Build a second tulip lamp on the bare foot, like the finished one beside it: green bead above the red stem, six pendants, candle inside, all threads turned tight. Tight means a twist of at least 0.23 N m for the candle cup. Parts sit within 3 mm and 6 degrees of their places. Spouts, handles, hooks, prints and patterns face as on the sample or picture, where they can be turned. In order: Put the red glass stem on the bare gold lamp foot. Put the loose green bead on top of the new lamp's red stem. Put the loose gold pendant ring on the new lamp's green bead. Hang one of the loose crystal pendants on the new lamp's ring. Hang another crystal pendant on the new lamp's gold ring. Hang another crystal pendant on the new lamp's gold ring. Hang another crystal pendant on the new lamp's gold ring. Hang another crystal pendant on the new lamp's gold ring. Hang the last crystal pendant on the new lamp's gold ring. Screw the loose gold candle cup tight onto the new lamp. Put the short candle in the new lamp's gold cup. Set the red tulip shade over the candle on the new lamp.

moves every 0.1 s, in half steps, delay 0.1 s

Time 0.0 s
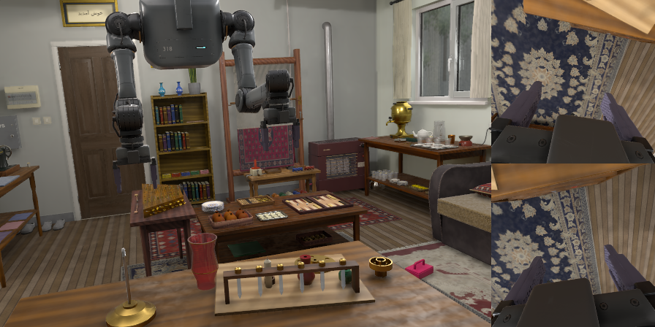C510 R416565542500600500403500474094e390507629 L529545569500600500403500474094e505505654

hold
B501501502
B503502508
B505504517
B508507526
B511509534
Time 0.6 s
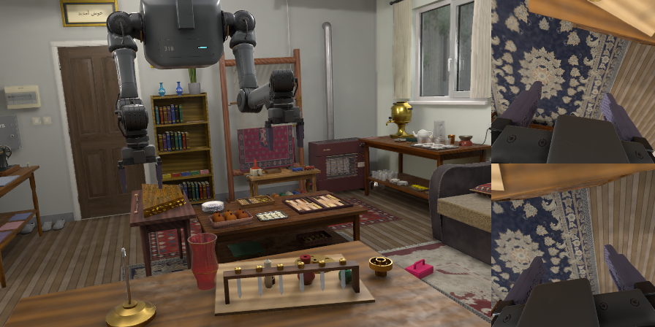C510 R422565540500600500404500471094e393507627 L534545571500600500404500471094e507505655

B513511542
B515513549
B517515555
B519517561
B521518567
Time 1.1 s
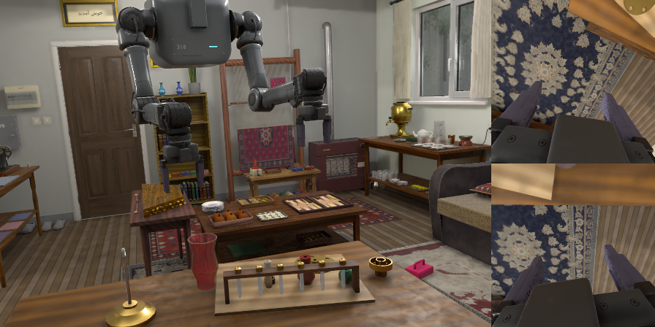C510 R457565533500600500411500454094e411507615 L562545585500600500411500454094e519505662

B522520571
B522521574
B523522577
B524522580
B524522581
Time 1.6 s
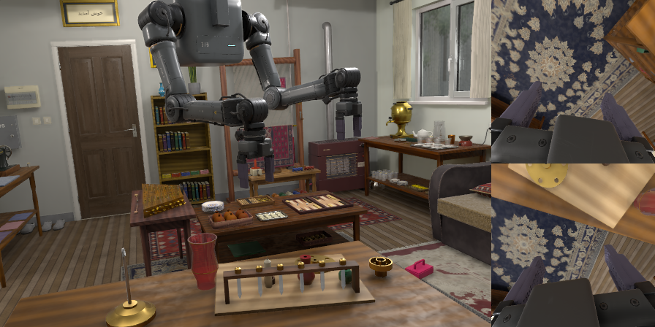C510 R513565536500600500428500431094e445507601 L599545615500600500428500431094e536505676

B524522581
B524522580
B524522578
B523521576
B522520572
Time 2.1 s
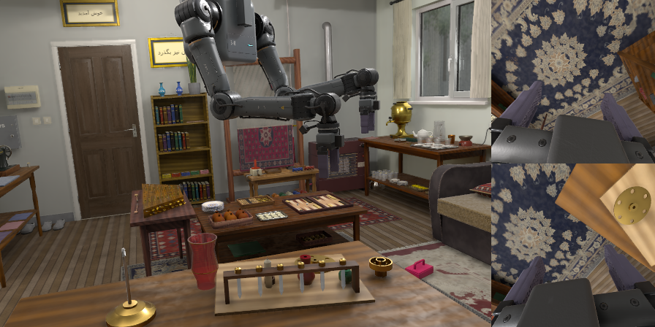C510 R570565557500600500452500412094e485507598 L628545658500600500452500412094e549505697

B521519568
B519517563
B518515558
B516514551
B513512543
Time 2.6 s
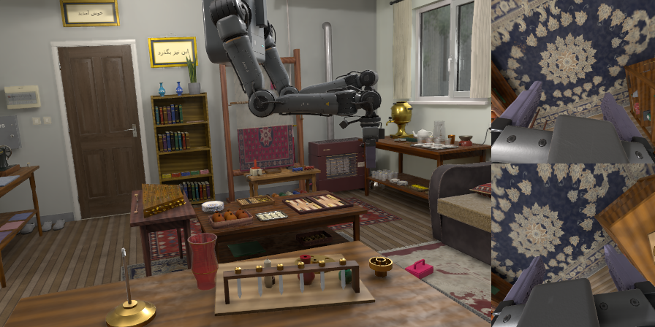C510 R609565586500600500475500403094e518507605 L640545698500600500475500403094e554505717

B511510536
B509507528
B507505520
B504503512
hold
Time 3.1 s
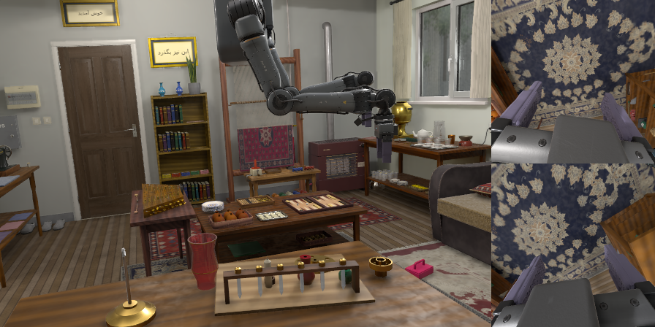C510 R624565602500600500486500401094e534507612 L643545717500600500487500401094e555505727

hold
hold
hold
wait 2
R500502500 L500502500
R500508500e500508500 L500508500e500508500
